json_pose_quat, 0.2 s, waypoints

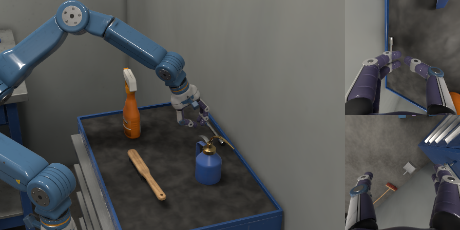R 661 -225 1115, 0 0 -100, 0 100 0, 126, tips 0 -75 146, 12 74 147, -12 74 147. L 628 547 1057, 28 30 -91, -58 -71 -41, 5, tips 0 11 142, 12 -10 144, -12 -10 144. Camera 1246 -903 2034, -38 77 -52, 90 44 1
{"right": {"position": [0.661, -0.225, 1.115], "rotation": [0.001, 0.000, -1.000, 0.000], "gripper": 0.126, "thumb": [0.000, -0.075, 0.146], "index": [0.012, 0.074, 0.147], "middle": [-0.012, 0.074, 0.147]}, "left": {"position": [0.628, 0.547, 1.057], "rotation": [0.192, -0.920, 0.331, -0.082], "gripper": 0.005, "thumb": [0.000, 0.011, 0.142], "index": [0.012, -0.010, 0.144], "middle": [-0.012, -0.010, 0.144]}}

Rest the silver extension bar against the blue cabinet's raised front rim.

{"right": {"position": [0.660, -0.225, 1.115]}, "left": {"position": [0.639, 0.581, 1.034], "rotation": [0.202, -0.916, 0.338, -0.084], "gripper": 0.020, "thumb": [0.000, 0.019, 0.146], "index": [0.012, -0.018, 0.147], "middle": [-0.012, -0.018, 0.147]}}
